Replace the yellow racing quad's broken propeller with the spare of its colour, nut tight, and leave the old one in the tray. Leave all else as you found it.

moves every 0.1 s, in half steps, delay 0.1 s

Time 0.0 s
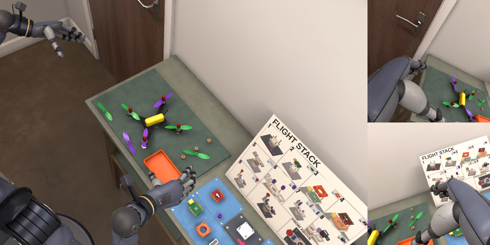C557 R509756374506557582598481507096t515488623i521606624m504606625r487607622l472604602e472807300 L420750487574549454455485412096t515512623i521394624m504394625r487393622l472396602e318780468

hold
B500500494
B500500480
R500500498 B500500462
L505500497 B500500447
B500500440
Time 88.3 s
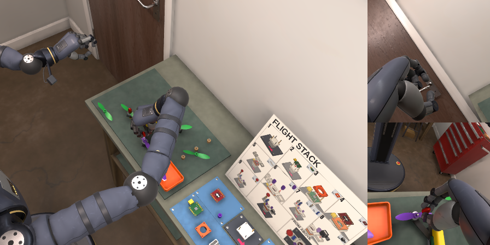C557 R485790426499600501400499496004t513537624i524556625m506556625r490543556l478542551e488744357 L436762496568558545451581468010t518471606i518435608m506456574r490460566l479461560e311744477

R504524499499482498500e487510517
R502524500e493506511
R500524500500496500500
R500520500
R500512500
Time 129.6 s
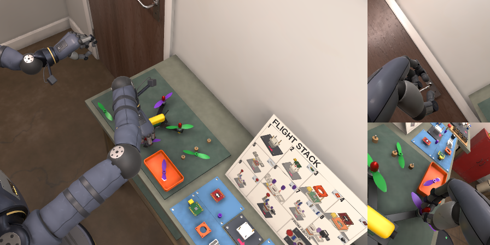C557 R486798427500600501554500416004t513537624i524556625m506557625r490543556l478542551e477733370 L436762496568559545451581468010t518471606i518435608m506456574r490460566l479461560e311744477

Rt507511497
R500500498500502500500
hold
Rt506509497i499497499m500495498
R500498498t502503499i500499499m500498499
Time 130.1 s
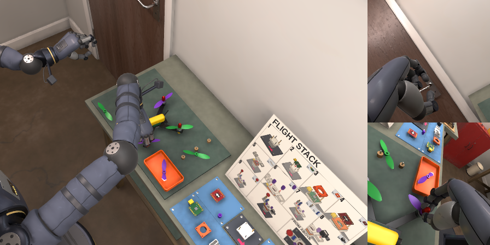C557 R486798427500600501542500409004t512537624i524555625m506557625r490543556l478542551e474733372 L436762496568558545451581468010t518471606i518435608m506456574r490460566l479461560e311744477

Rt500499500i500501500m500501500
Rt500498500i500503500m500502500
R500494500t500497500i500504500m500504500
R500482500t501496500i500504500m500505500
R498468500t502494500i500506500m500505500r500498504l500499503e492470500
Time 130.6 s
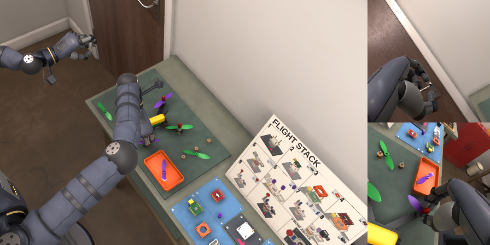C557 R486797426500600501542500409011t512534624i524559625m507560625r490543556l478542551e474733372 L436762496568558545451581468010t518471606i518435608m506456574r490460566l479461560e311744477

R498460500t502496500r500499504e490464498
R500460500t502498500m500502500r500498507l501498506e492472498
R500476500i499502501l501499503
Rr500500504
Rr500500502l500500502
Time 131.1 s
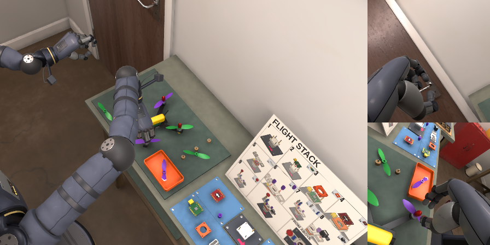C557 R486789426500600501542500409021t514529624i524565625m507565625r490540563l479540556e473726372 L436762496568558545451581468010t518471606i518435608m506456574r490460566l478461560e311744477

Rr500500502
hold
Rt501495501i500506501m499497498l500500502
Rt500483503i498519503m499485486r500500501
Rt500469501i495532500m499479468
Rt500465498i495533497m500483456
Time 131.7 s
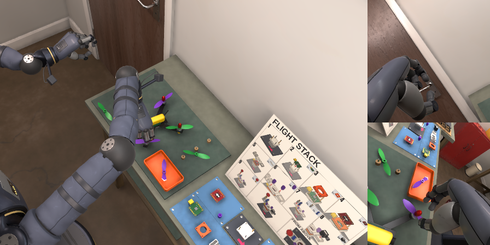C557 R486789427500600501542500409032t515519626i523578628m506555617r490540565l478539559e473726372 L436762496568558545451581468010t518471606i518435608m506456574r490460566l478461560e311744477

Rt501474496i494522495m500493468
Ri496510497m501499485
Rm501500495
Rm501501496
Rm500501496
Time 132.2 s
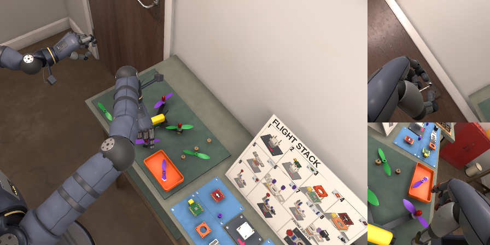C557 R486789427500600501542500409071t515488623i516606624m506543577r490540566l478539559e473726372 L436762496568558545451581468010t518471606i518435608m506456574r490460566l479461560e311744477

R500500498500492500500t500513502i500486502
R499500496500476500500t500516500i500483499
R500498494500464500500t500515498i500485496
R501498496500456500500t500510493i500488487
R502500499500452500500t500511486i500489484
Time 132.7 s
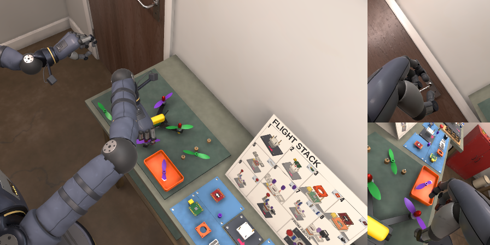C557 R486789426500600501559500419046t516504623i516587622m506544574r490540566l478539559e474724369 L436762496568558545451581468010t518471606i518435608m506456574r490460566l478461560e311744477

R500500500500452500500t501510485i501489488
R500500500500452500500t501512489i501490494e513480474
R500500498500452500500t501512495i501490499
R502500499500452500500i501495500
R502500499500450500500t501509499i501495500
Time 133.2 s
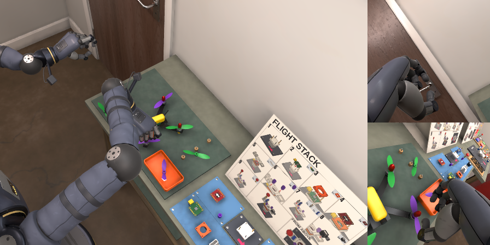C557 R486790426500600500588500453020t517522607i517570608m506544574r490540566l478539559e478720362 L436762496568558545451581468010t518471606i518435608m506456574r490460566l479461560e311744477

R500500500500450500500t500500499i501497499e515484467
R500498500500452500500t500506497i502488495m500500498r500500498l501500499
R502498500500452500500t500499500i500498500m501500500r500500501l501500500
R502500500500452500500t500502500m500500501r500500501
R502500499502452500500t500503500i500499501m500500501r500500501
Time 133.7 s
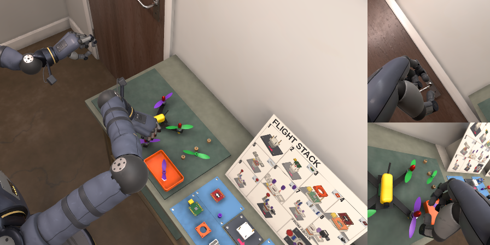C557 R487790426500600500600500497010t517528605i518562606m507543573r490540565l479539559e483717353 L436761496568558545451581468010t518471606i518435608m506456574r490460566l479461560e311744477

R500500500502452500500t501513495i502488494m500500497r500500497l500500498e519494459
R500500500500452500500t500500501i499501501m499500500r499500500l500500501
R500500500500452500500m500500501r500500501
R502502500500452500500
R502502500500452500500t500497501
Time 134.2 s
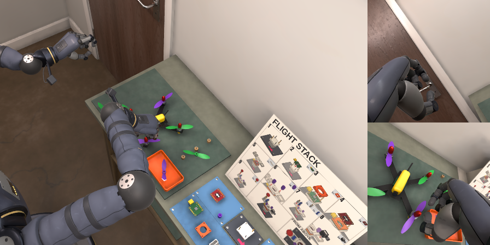C557 R487790426500600500591500541008t517530606i518563608m506543574r490540566l479539560e488716343 L436762496568558545451581468010t518471606i518435608m506456574r490460566l478461560e311744477

R502500500502454500500i500501500e516506461
R500498500502458500500
R500498500500470500500
hold
R500506500
